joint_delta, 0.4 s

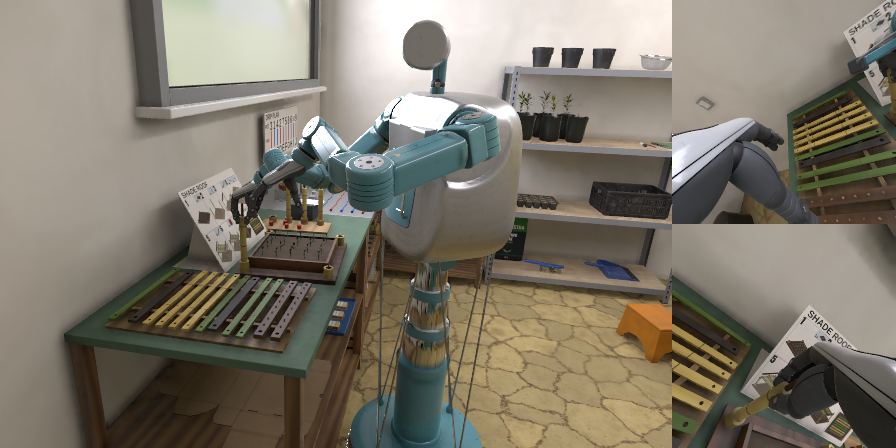R joints 40 22 -37 95 2 -97 65, 550 -231 992, 4 -3 -100, 81 -58 5, 11, tips 15 37 125, 23 64 127, 4 62 126. L joints 77 25 -75 114 42 -98 79, 469 57 1106, 0 0 -100, -100 0 0, 96, tips 15 12 123, 21 -106 124, 4 -106 125. Torso joints 417. Base. Camera 584 1203 1456, -22 -92 -32, -98 22 3

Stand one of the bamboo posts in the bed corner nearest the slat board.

R491499498489494517505489t499512496i499495499m501493497 B500500500
